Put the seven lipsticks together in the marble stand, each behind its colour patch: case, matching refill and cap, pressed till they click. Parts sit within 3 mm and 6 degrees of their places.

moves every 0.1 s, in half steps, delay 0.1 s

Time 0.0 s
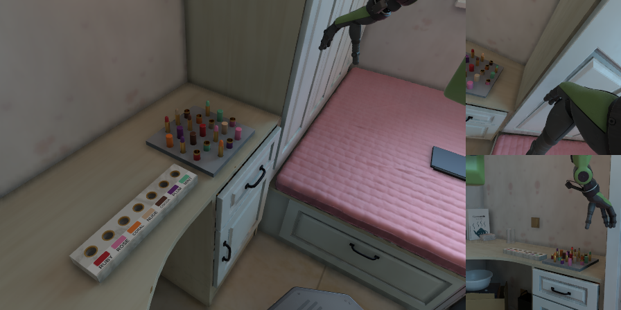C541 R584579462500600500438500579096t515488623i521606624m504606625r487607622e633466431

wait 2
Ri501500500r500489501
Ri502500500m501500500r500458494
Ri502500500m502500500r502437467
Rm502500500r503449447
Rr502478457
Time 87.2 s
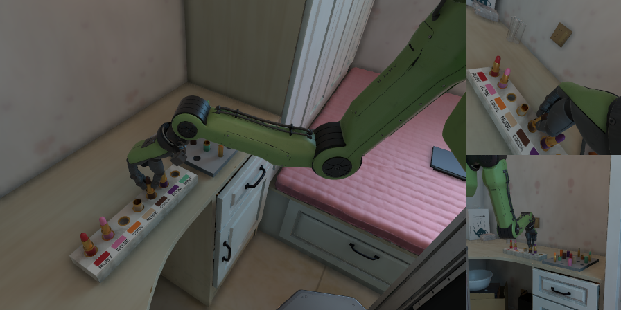C541 R461627371499600500402499517005t516536625i524557625m506557625r490543556e557588361

R504528500t502522492i497489496m499490496
R504532500t502524490i497488495m499489495
Rt502525489m500488494
hold
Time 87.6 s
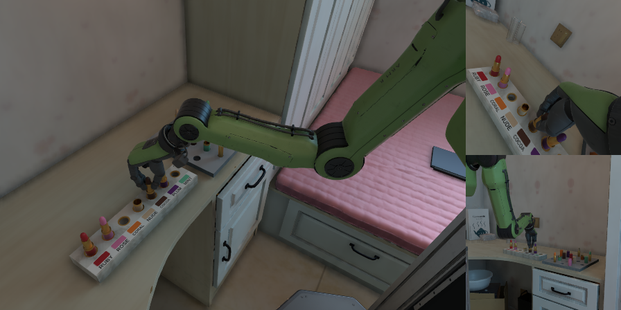C541 R461628371498600500402498517004t515537624i523557625m505556625r490543556e558588361

hold
R504516498t501518494i498491497m500492496
R504506498t500505499i499497499m499497499
R502504498t500499500i500501500m499501500
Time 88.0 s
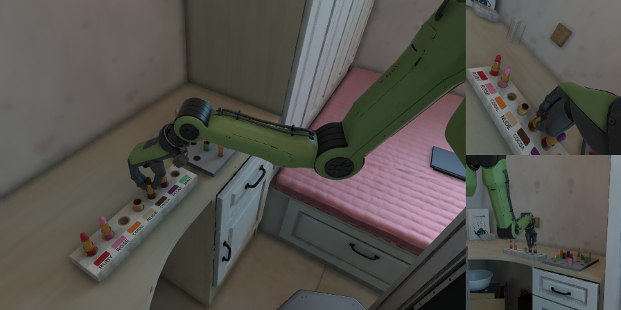C541 R461628371499600500402499517005t516536624i524557625m506556625r490543556e558588361

R502500498t500498500i500502500m500502500
R502482498t500497500i500504500m500504500
R502464502t500496500i500504500m500505500
R504454515500506500500t500495500i500506500m500507500r500498505
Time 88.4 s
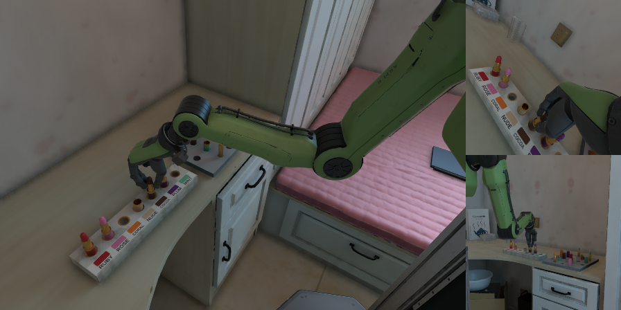C541 R461626371500600500402500517012t515533624i524560625m506559625r490543556e558588361

R512462534500512500500i500504500m500505500r500497506
R523476565500524500500m501502500r500498508
R534490596500534498500t500498500i500502500m501502500
R542496615500542498500t500498500r500500504
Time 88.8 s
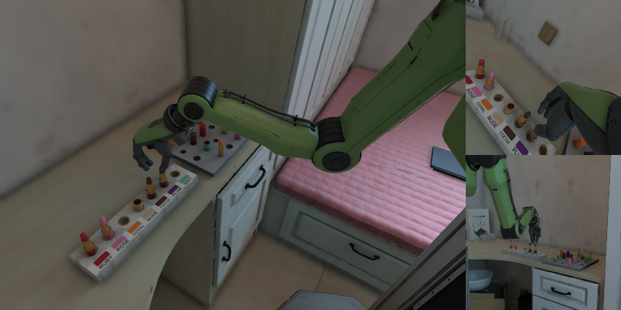C541 R464619380500600500404500529021t515529624i524565625m506565625r490540563e559588366

R543498621500546500500m500502500
R545500624500548500500
R545500624500550500500
R545504622500550500500
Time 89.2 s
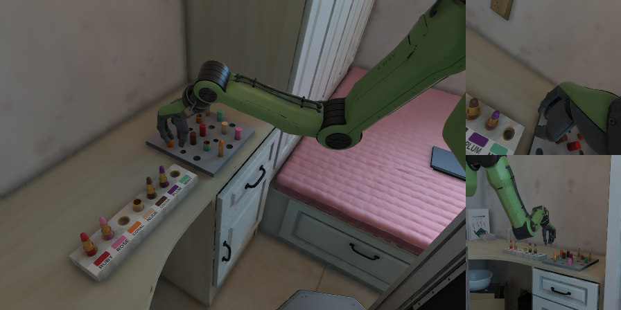C541 R473619405500600500419500559024t515527624i524566625m506567625r490540566e565586381

R542510613502546500500
R531518586502532498500
R520522555502518498500
R509516525
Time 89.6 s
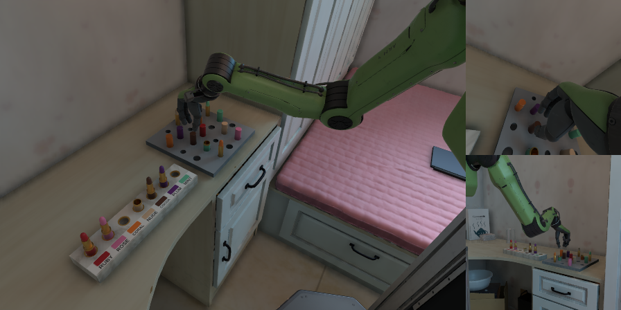C541 R480622425500600499439501579024t515527624i524566625m506567625r490540566e568582394

R505506511502502500500
hold
hold
R498518498500496500500
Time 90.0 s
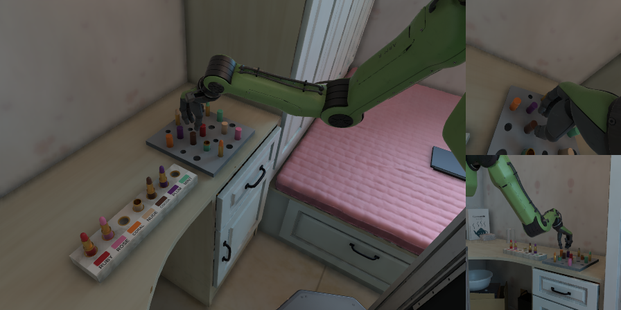C541 R481623427500600500440500580024t515527624i524566625m506567625r490540566e569581395

R498536498500494500500t500505500i500496500m500496500
R500548498500492500500t500506500i500495500m500495500
R500544500500492500500i500495500m500495500
R500530500t500505500i500495500m500495500
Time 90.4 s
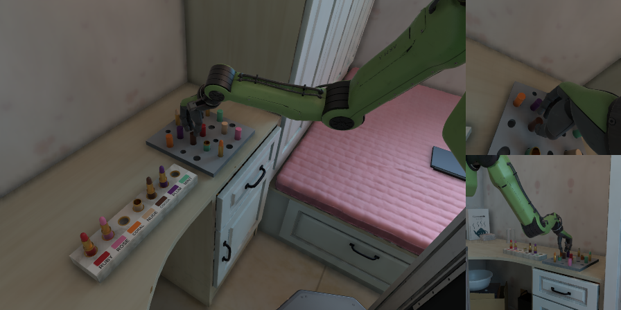C541 R481630427500600500437500577016t515532624i524562625m506563625r490540566e569582394

R500512500t500499500i500499500m500498500
Rt500507498i499497499m500498499
Rt501515495i498494498m500495497r500500497
Rt502521492i498491497m499492496
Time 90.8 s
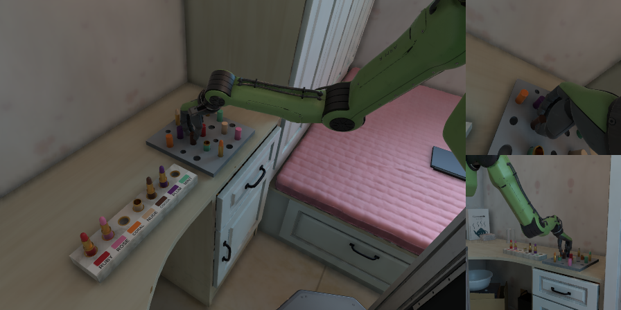C541 R481633427500600500436500577013t515532624i524560625m506561625r490540566e569582393

Rt502519493r500500497
R500498500i499490497m499491497r500500497
R500480498500502500500
R498454496500506500500r500500497
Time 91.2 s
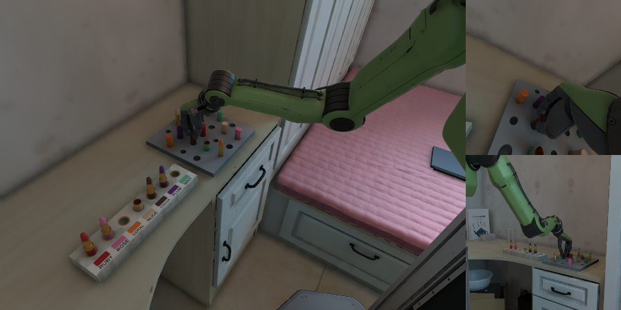C541 R481633427500600500436500577011t515535624i524561625m505561625r490540561e569582393

R493422487500508500500
R489402471500504500500m500491496r500501497
R478408443500488500500
R469432418500472500500
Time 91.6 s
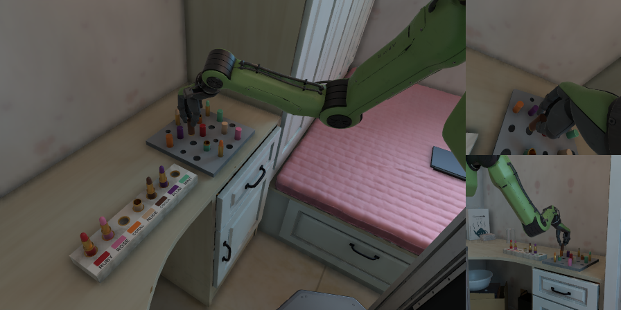C541 R479616423500600500438500579011t515535624i524560626m505561625r490541558e568581394

R461464395500460500500r500501498
R457486383500452500500
R454496374500448500500
R452500372500448500500
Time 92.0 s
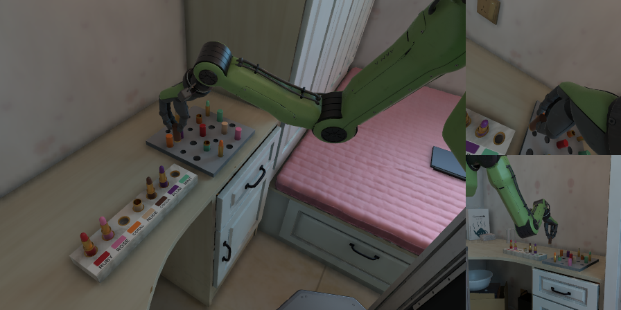C541 R472609402500600500418500557011t515535624i524560626m506561625r490542556e563584385

R454500374500450500500
R457500381500454500500
R466500406500464500500
R475500433500476500500
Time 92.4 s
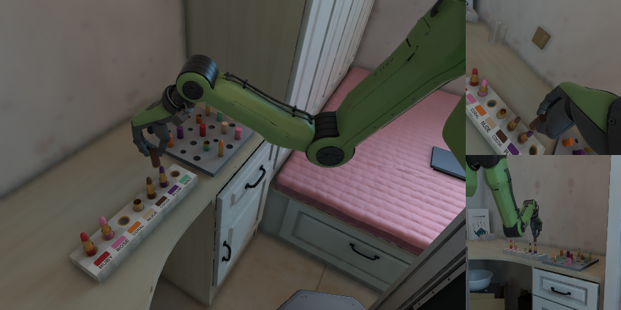C541 R463609377500600500403500525011t515535624i524560626m506561625r490542556e556586368

R488500464498488500500
hold
Ri497490496r500501500
hold
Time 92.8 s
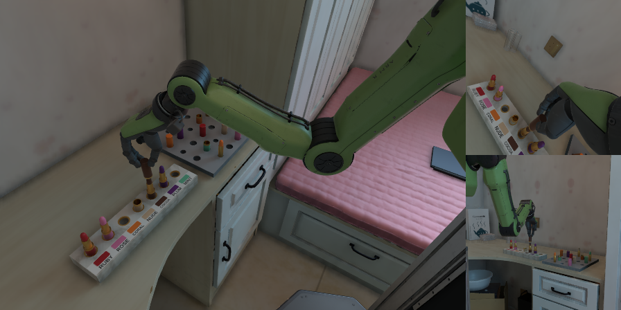C541 R461609371500600500402500518011t515535624i524560626m506561625r490542556e553586362

R500502498
R500508500
R498514502
R500522502
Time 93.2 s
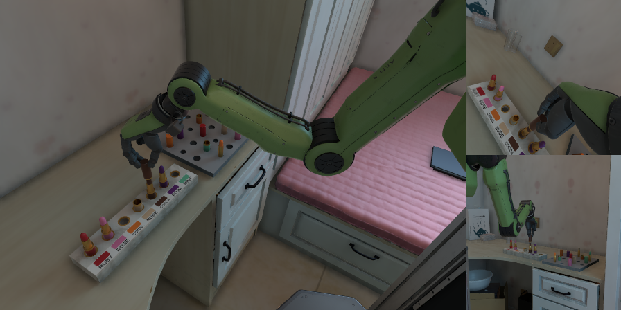C541 R461610371500600500402500518011t515534624i523560625m506560625r490543556e553586362

R502530500
R504538498
R502540498
R502538500
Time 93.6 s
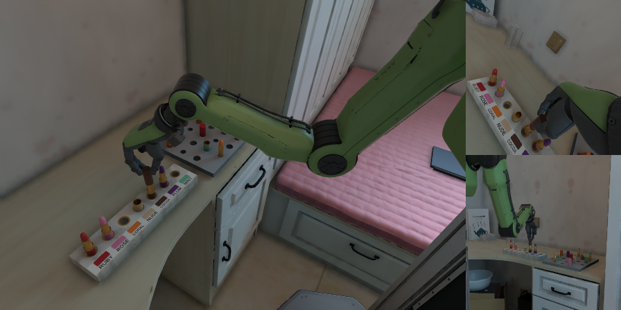C541 R461617371500600500402501518011t515534624i523560625m506560625r490543556e555587361

R502532500t501517494i499489496
R504528498
R504524498500498500500
R504524498
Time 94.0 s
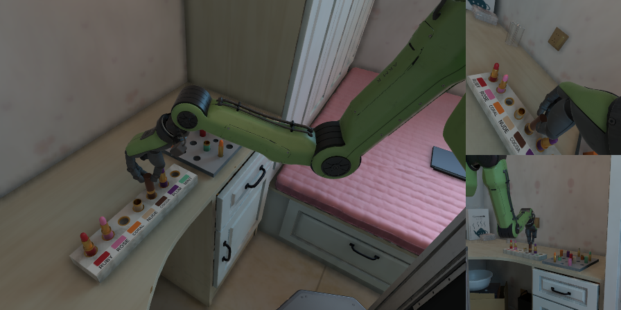C541 R461622371499600500402499518011t515534624i524560625m506560624r490543556e557587361

hold
R504520500
hold
Rt500514496i498493498m500495498
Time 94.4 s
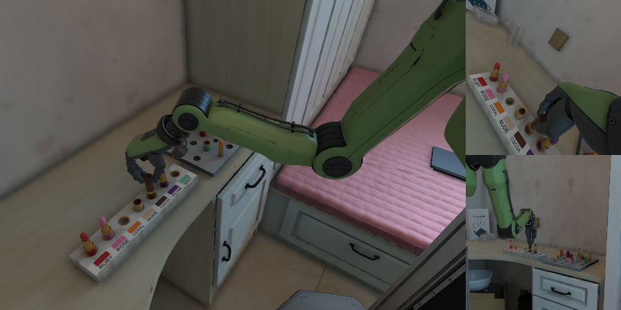C541 R461622371499600500401499517010t515534624i524559625m506560624r490543556e557588361

R504512500t500505499i499498500m500498500
R504506500t500499500i500501500m500501500
R502504500t500498500i501502500m500502500
R502500500t500497500i500503500m500503500
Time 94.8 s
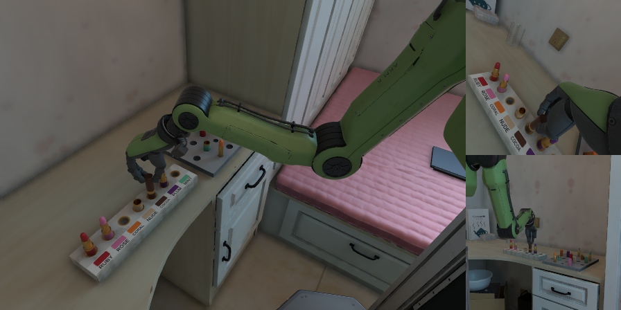C541 R461622371500600500401500517014t515532624i524561625m505561624r490543556e557588361

R502480500t500497500i500504500m500504500
R504460504500502500500
R512454521500508500500t500498500r500498504
R525464543500518500500t500498500i500502500m500502501r500497506
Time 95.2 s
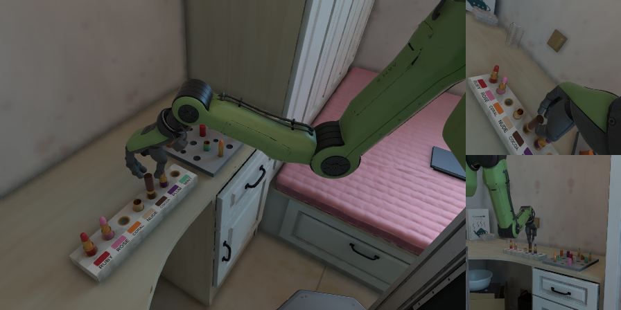C541 R462617371500600500402500518021t515529624i524565625m506565624r490543556e557587361

R544482571500530500500r500497507
R558494595500538500500r500499506
R567500608500546500500m501501500
R568500612500550498500
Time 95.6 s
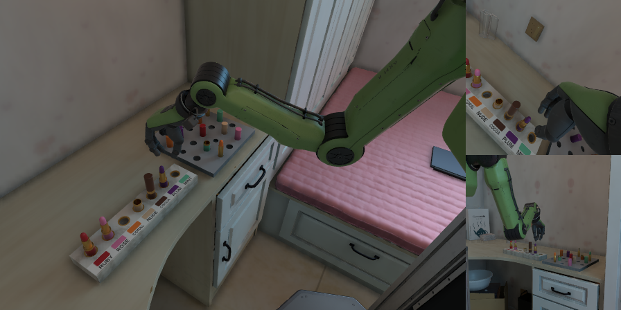C541 R471614387500600500408500540024t514527624i524566625m506566625r490540564e562588371

R568500612500552498500r500500501
R566504610502552500500r500500501
R563518604502548500500
R556532591500542498500
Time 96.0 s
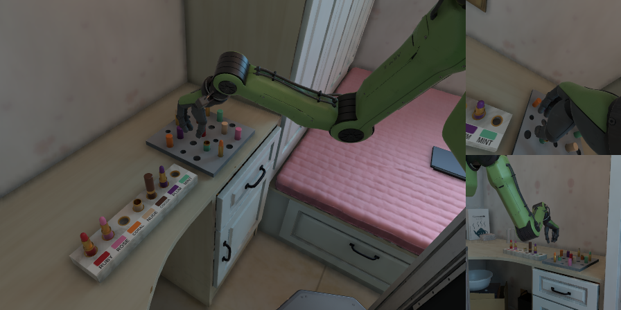C541 R485615409500600500429500570024t514527624i524566625m507567625r490540566e573586388

R538540560500526498500
R519540532
R509528513
hold
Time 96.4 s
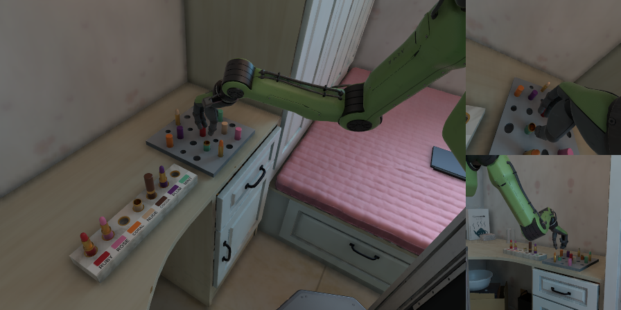C541 R491623420501600500440501580024t514527624i524566625m507567625r490540566e580583395

hold
hold
R498522500500494500500
R496546498500488500500t501504500i500497500m500496500
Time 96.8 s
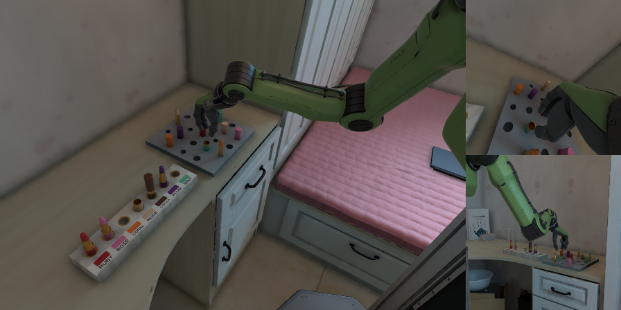C541 R492623421500600500440500580024t514527624i524566625m507567625r490540566e580583395

R498562498500488500500i500496500m500495500
R500556498500488500500t500504500i500496500
R502536500t500504500i500496500m500495500
R500516500i500496500m500495500
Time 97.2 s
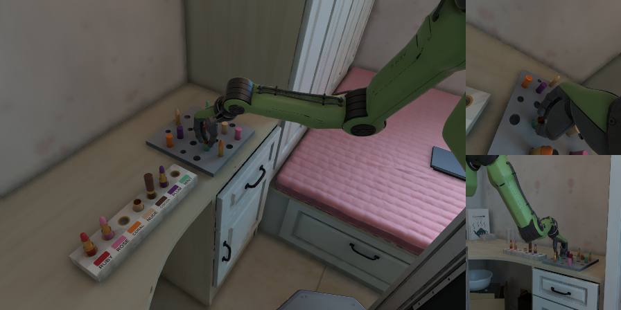C541 R491635420501600500433501574016t515531624i524562625m507562625r490540566e581585392

R500504500t500499500i500496500m500501500
Rt500502500i499500500m500499500
Rt501507498i499499499m500497498r500500499
Rt501512497i499497499m499494498r500500497
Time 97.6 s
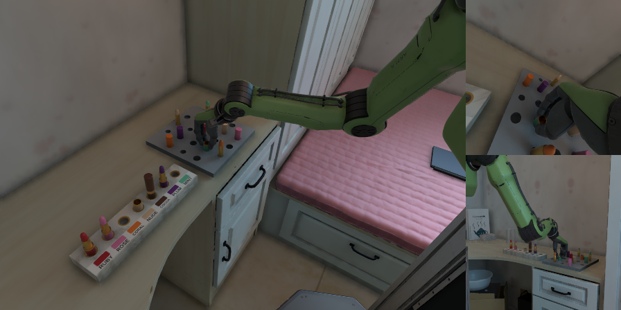C541 R491636421501600500433501574015t515531625i524560625m507561626r490540566e582585392

R500498500t501509497m499495498
R498484498500502500500r500500497
R495468493i499496499r500500497
R483462474500494502500
